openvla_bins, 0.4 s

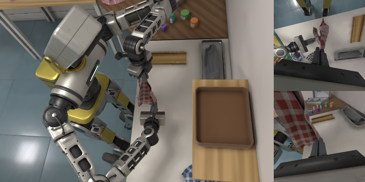R 86 68 1190, 15 -60 79, 98 -1 -19, 2. L 35 -59 1048, 23 51 83, 51 -79 34, 3. Base. Camera 1222, -17 -45 -88

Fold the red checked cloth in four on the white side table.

121 141 114 106 129 133 0 127 130 134 118 102 86 13 128 128 128
